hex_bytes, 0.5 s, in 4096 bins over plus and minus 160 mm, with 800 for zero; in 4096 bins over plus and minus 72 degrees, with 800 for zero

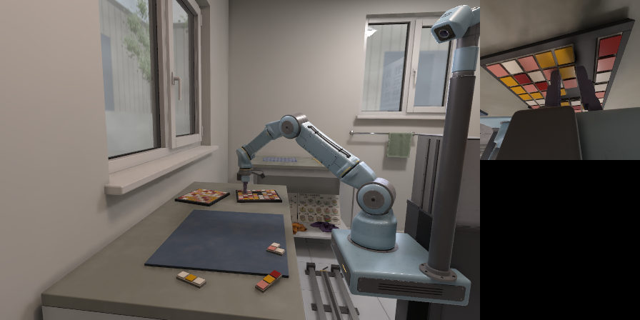R 30 358 1327, 0 100 0, -3 0 100, 23. Base. Camera 386, 0 15 99, 100 -1 0

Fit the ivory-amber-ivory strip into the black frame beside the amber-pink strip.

7FE7F57EF800800800777800800800
